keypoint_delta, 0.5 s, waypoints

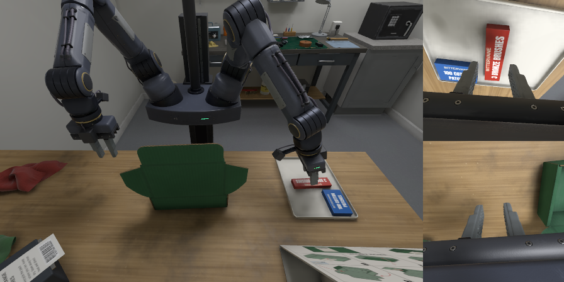R -329 401 417, 0 100 0, 100 0 3, 30. L 312 500 401, 34 94 1, -3 0 100, 47. Base. Camera 1422, -2 65 76, 100 2 0

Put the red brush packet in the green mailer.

R501500499499500501499500501 L515543502499501498499500498 B500500500
